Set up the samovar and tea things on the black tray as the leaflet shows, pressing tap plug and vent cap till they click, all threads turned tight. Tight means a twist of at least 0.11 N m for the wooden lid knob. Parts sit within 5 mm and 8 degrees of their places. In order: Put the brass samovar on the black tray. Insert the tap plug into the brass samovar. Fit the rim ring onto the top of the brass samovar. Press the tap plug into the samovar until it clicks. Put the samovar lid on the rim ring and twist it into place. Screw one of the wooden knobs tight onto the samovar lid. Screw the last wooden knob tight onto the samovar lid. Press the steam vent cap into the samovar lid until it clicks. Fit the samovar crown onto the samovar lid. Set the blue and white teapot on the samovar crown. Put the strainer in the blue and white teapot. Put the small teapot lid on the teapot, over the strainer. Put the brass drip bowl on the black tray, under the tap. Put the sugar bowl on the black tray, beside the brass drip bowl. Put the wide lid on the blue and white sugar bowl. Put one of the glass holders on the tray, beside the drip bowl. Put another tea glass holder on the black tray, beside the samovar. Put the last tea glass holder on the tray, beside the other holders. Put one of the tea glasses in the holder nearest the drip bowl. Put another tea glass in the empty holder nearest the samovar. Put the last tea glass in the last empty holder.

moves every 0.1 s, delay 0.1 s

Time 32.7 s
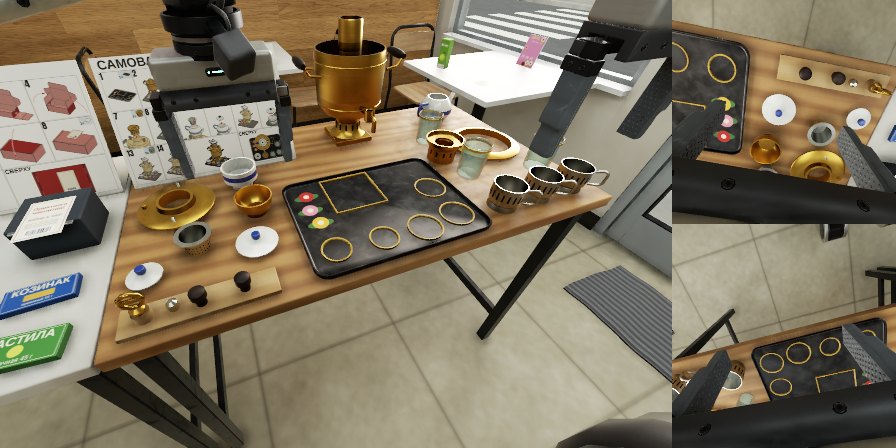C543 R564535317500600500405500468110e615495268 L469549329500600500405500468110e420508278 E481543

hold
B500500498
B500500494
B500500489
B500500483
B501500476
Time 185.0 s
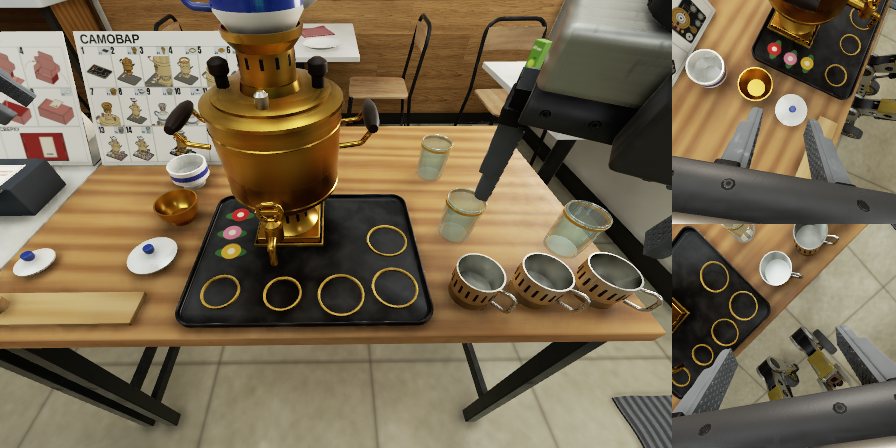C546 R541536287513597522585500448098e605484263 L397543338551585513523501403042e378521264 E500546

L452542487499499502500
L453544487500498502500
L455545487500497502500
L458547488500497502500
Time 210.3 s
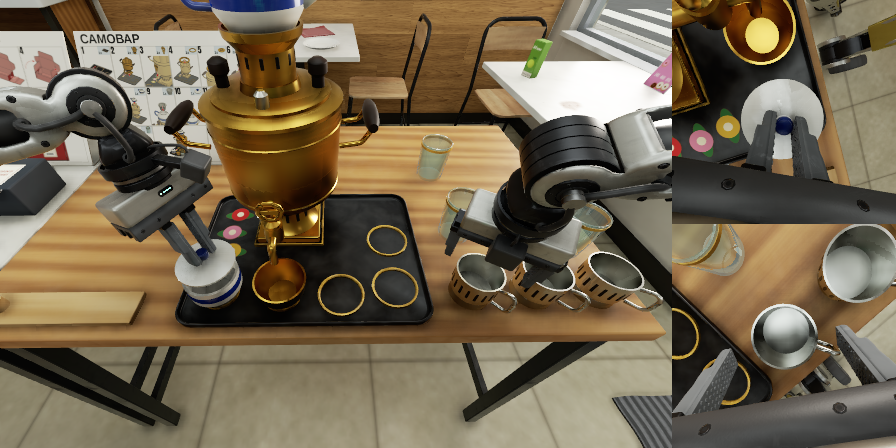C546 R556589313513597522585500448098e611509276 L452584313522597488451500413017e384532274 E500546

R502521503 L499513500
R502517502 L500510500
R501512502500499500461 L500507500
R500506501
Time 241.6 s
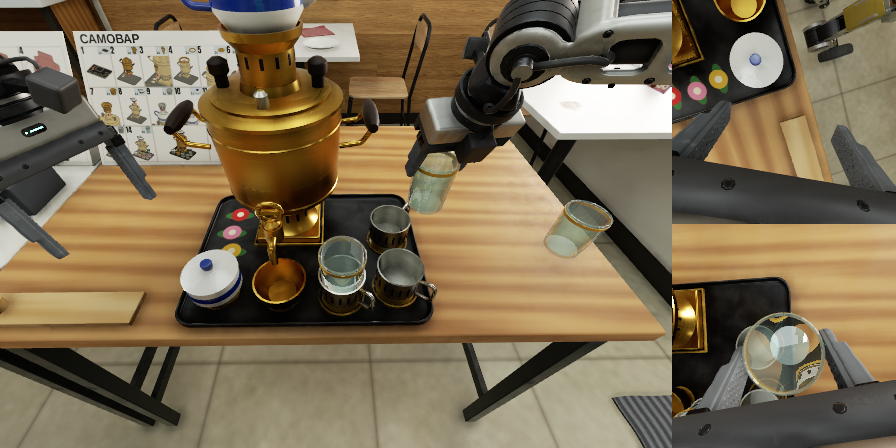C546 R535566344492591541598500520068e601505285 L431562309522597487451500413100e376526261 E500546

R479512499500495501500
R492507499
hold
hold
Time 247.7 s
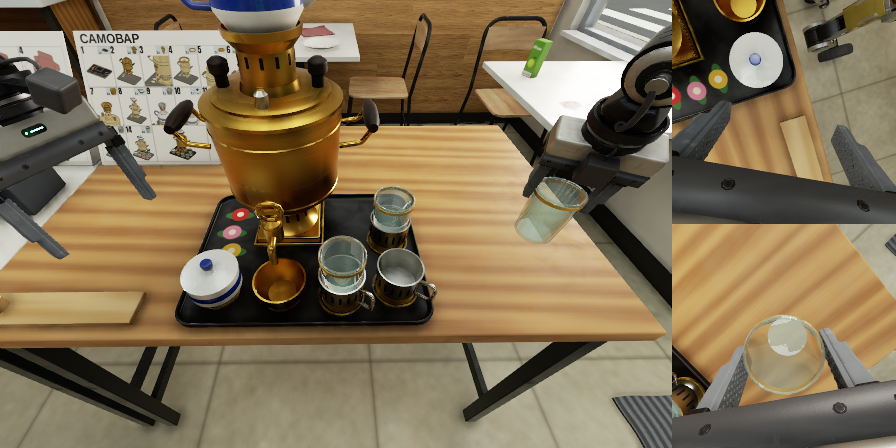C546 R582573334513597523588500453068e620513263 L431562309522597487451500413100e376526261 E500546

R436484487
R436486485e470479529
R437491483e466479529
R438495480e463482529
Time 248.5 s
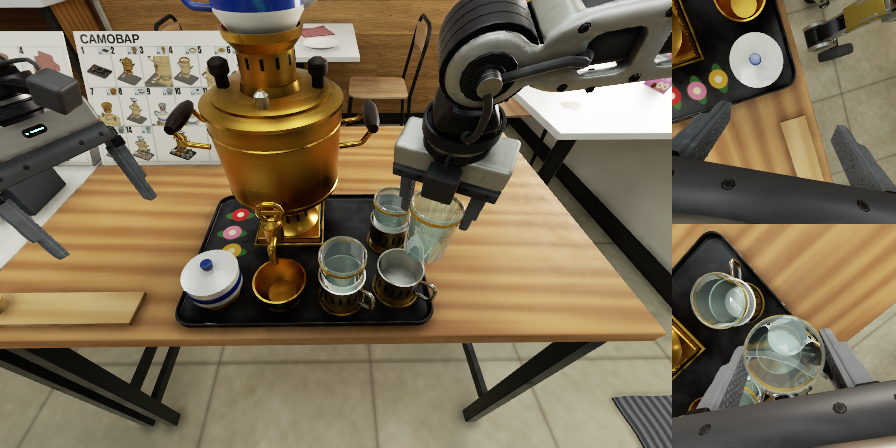C546 R531568319513597522588500452068e594499287 L431562309522597487451500413100e376526261 E500546

R484506493
hold
R500500500
hold
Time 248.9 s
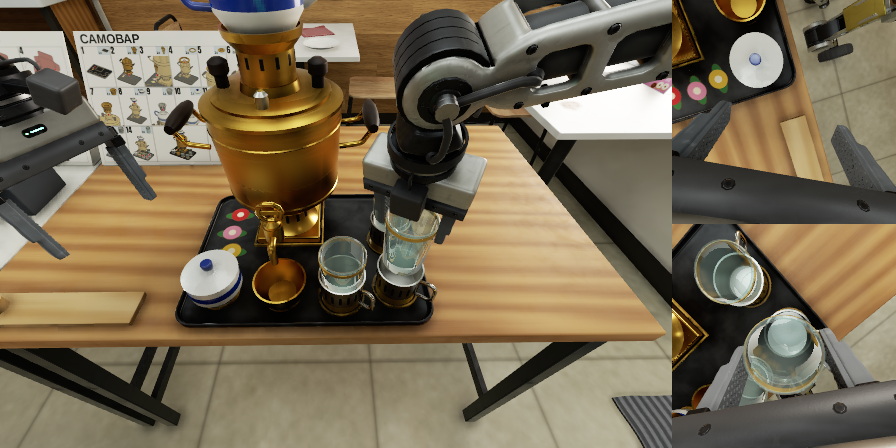C546 R525571316513597522587500452068e586498291 L431562309522597487451500413100e376526261 E500546

R500501500
R500507500
R501514500500500501500
R501517500
R500518499
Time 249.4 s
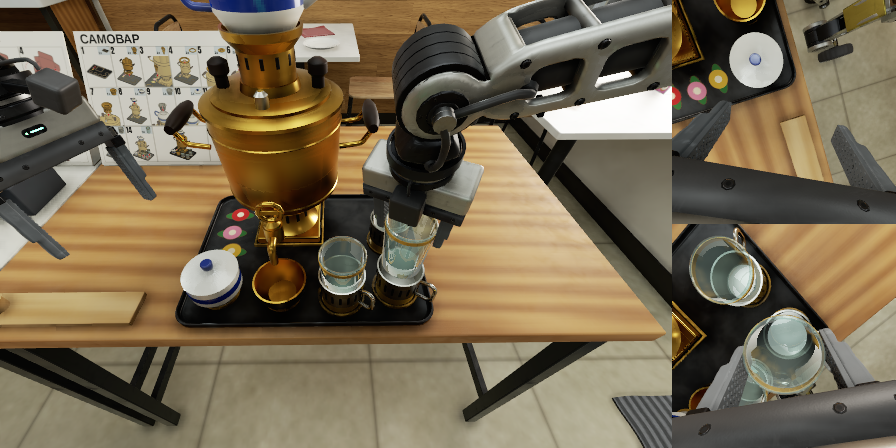C546 R525574316512597522588500452068e587500292 L431562309522597487451500413100e376526261 E500546

R500518500
R500517500
R500514500
R500512500
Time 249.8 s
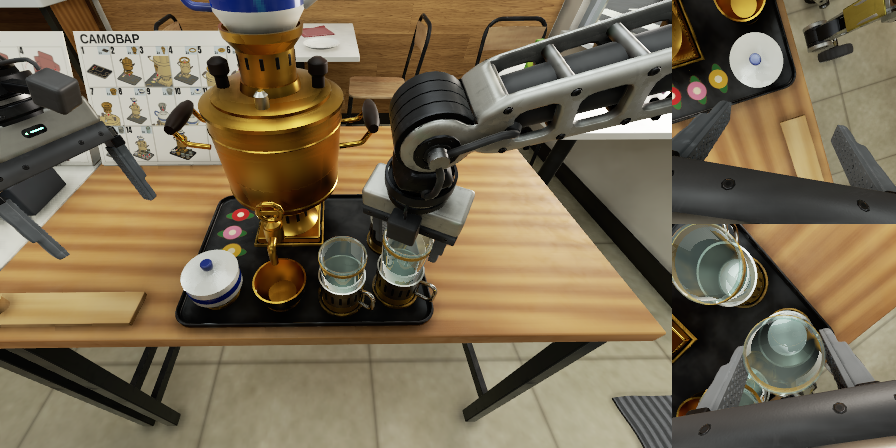C546 R525581316512597522588500452068e586504294 L431562309522597487451500413100e376526261 E500546

R500508500
R500506500
hold
R500502500500500500520
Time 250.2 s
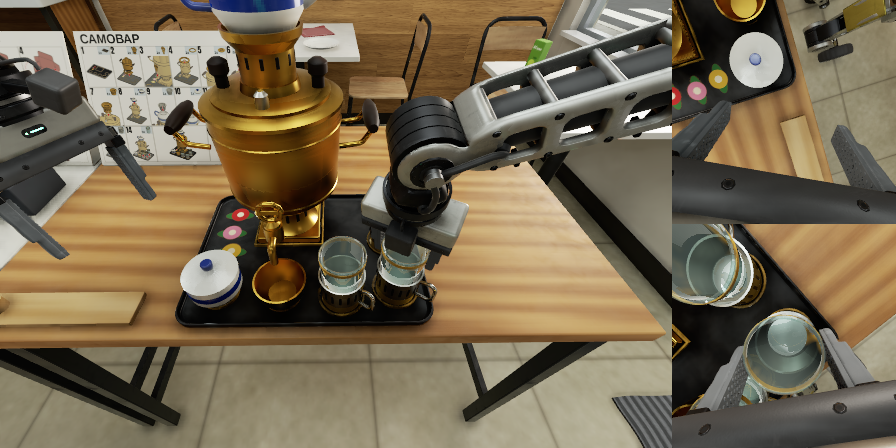C546 R525585316512597522588500452068e585506295 L431562309522597487451500413100e376526261 E500546

hold
hold
hold
R500497499
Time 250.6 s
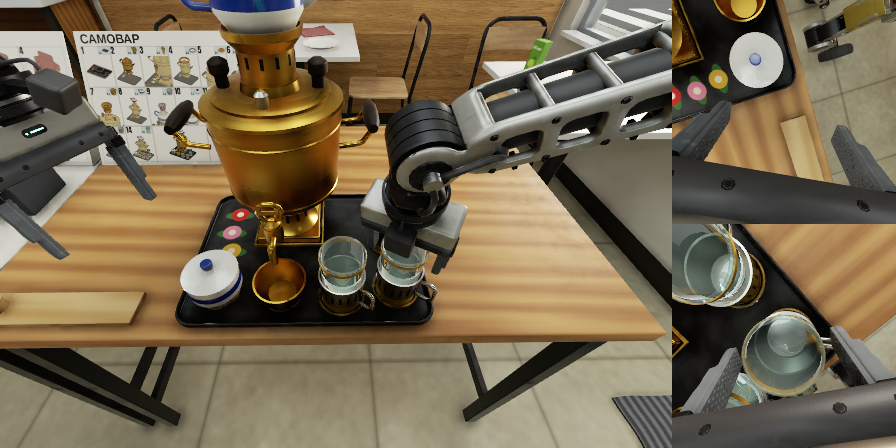C546 R525586316512597522588500452088e585506295 L431562309522597487451500413100e376526261 E500546

R499487498e500490496
R500475497500500500512e503483492
R503465495500501499500
R509459493
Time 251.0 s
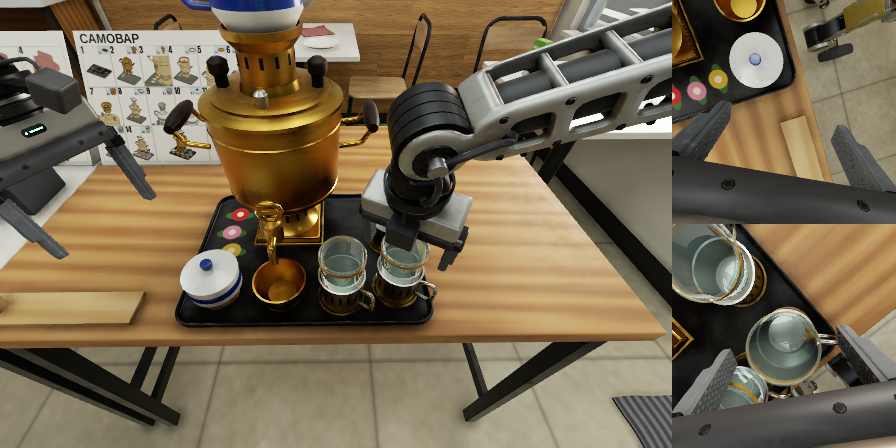C546 R525580316512597522588500452100e586502293 L431562309522597487451500413100e376526261 E500546

R522457488500502500500
R534460484500502501500
R535471486499500500500
R528483492499498500500
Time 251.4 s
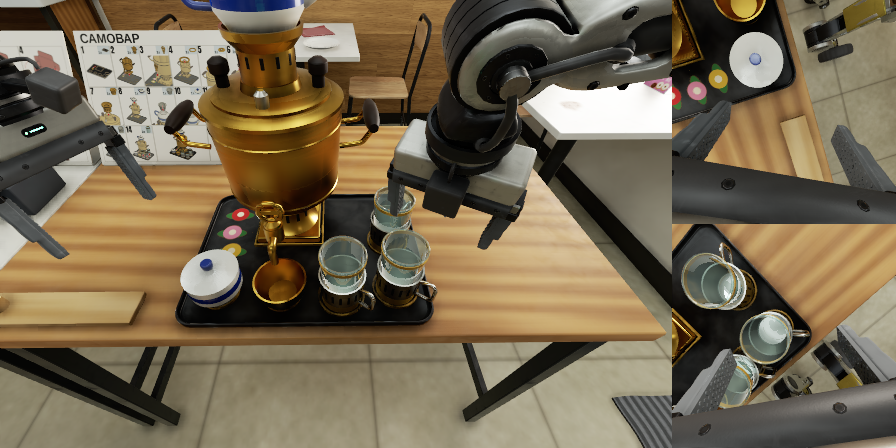C546 R534563311512597523586501449100e596496283 L431562309522597487451500413100e376526261 E500546

R516493497
hold
hold
hold
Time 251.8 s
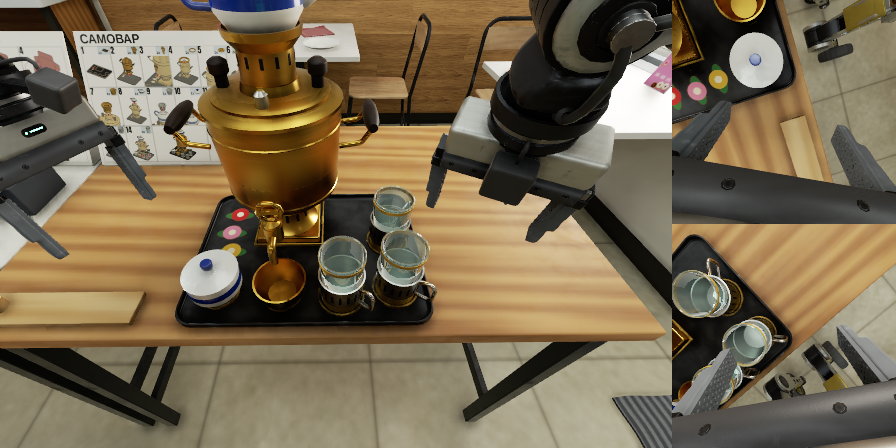C546 R542558309511597522587501451100e604497277 L431562309522597487451500413100e376526261 E500546

hold
hold
hold
hold
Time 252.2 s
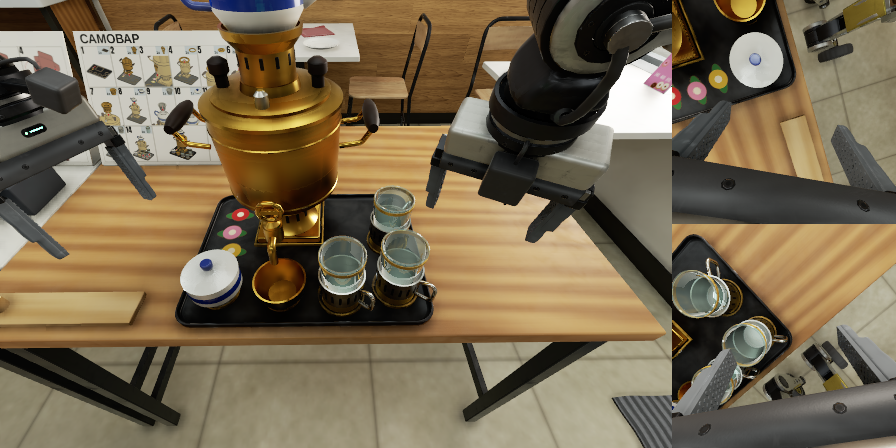C546 R541558309512597522587500451100e604497277 L431562309522597487451500413100e376526261 E500546

hold
hold
hold
hold
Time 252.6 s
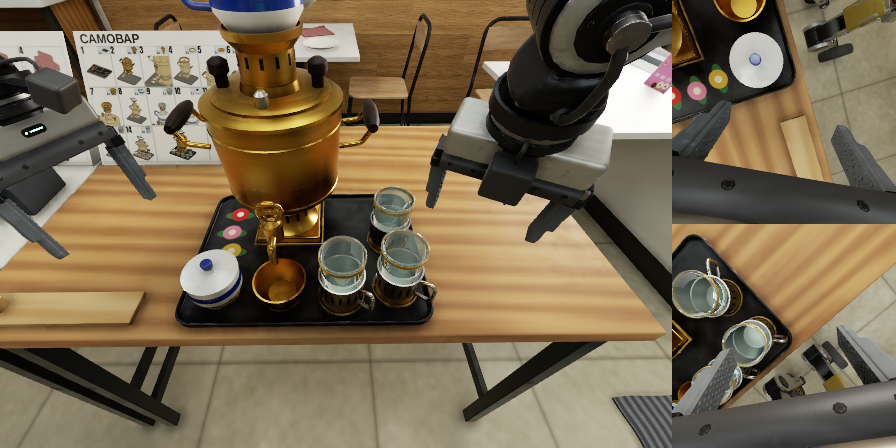C546 R541558309512597522587500451100e604497277 L431562309522597487451500413100e376526261 E500546

done
